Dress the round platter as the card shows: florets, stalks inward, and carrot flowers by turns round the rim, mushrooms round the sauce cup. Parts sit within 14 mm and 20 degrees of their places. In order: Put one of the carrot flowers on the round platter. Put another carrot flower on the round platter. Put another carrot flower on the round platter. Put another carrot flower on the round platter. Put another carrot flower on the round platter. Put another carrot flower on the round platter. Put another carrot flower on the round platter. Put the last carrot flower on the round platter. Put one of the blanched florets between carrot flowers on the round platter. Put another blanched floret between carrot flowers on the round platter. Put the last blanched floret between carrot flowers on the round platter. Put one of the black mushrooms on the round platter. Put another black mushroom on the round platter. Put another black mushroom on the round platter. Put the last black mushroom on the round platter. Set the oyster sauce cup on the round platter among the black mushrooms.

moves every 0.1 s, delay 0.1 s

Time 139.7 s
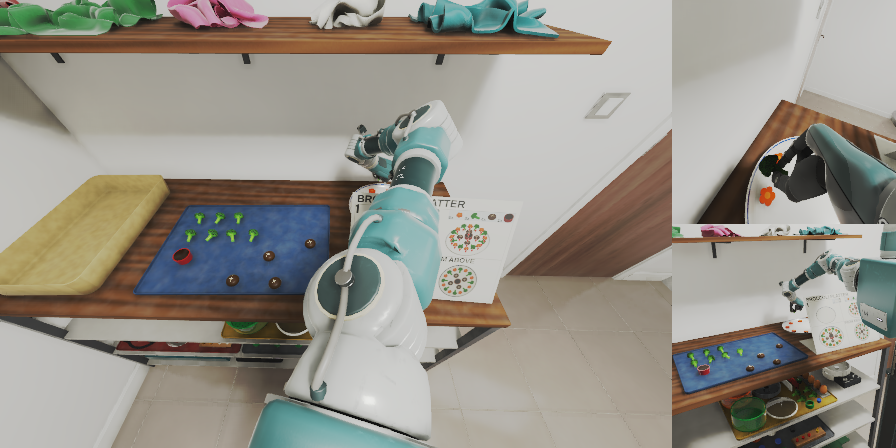C548 R541640435500591541600501499000t517535624i516556626m506544567r490542559l478541554e538553347 E424548

R508530497t500508498i501492497m500501498r500501498l500501499
R502527498t500510497i501491497m500500497l500501498
R500523499500500500500t501511497m500500497
R499517499i502490496m500500498r499501498
R499511498
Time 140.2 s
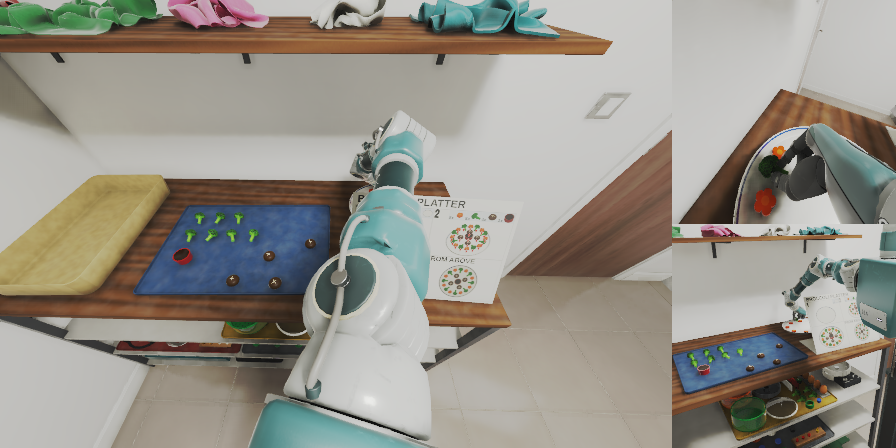C548 R545656435501591541600500497000t517535624i516556625m506544564r490543557l478542552e527559351 E424548

R499505497t500509497i501492497m500501499l500500499
Rt500506498i500496498
Rt500505499i500496499m500500501r500499501l501500501
Rt500504499m500499502r500499502l501499502
Rt500503499i501496499
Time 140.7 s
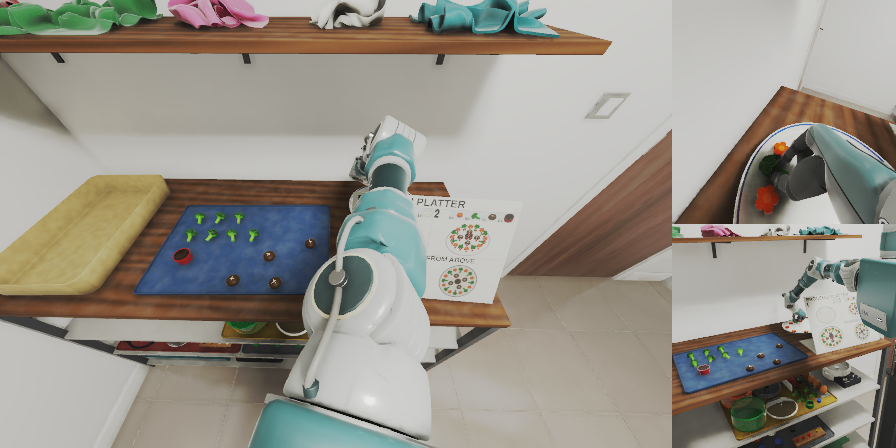C548 R545658435501591541600500497000t517535624i516557625m506545564r490542557l478541552e525560352 E424548

Rt500501499i500498499m500500499r500501499l500500499
R500498497t500499500i500500499r500501498
R500497497t500499500i500501500
Rt500498500i500502500m500501499
R499497497t500498500i500503500
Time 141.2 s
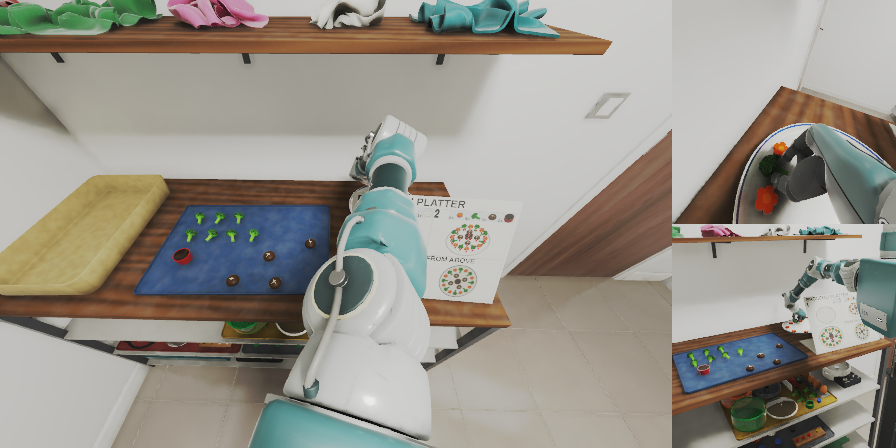C548 R545657435501591541600500497002t517534624i516558625m506545563r490543556l478541551e526560352 E424548

R499496497t500495500i499506500m500500502r500499501l500500501
R500493497t499496500i499506500m500499505r500497503
R500490497t499497500m500498507r500498506l501498505
R500484497500499500500m500499503l501499503
R497481496499498500500t499499500i500501500m500498504r500500503l501499506e510490497
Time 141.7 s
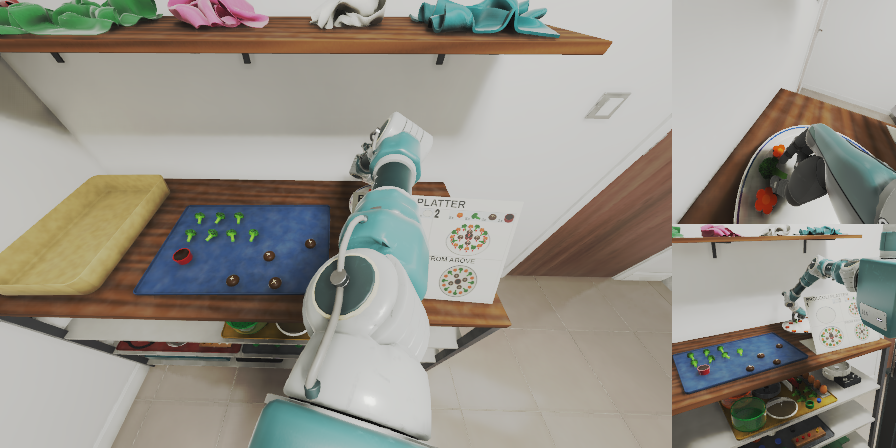C548 R545655435501591541600500497010t516529624i515564625m507544568r490540560l478540554e528559351 E424548

R490478494498495500500m500499504r500500502
R479478492497490500500r500500502l500499504
R467479489495483500500r500500502
R458482488493478499500m500501502r500500502
R449489487492474498500r500500502
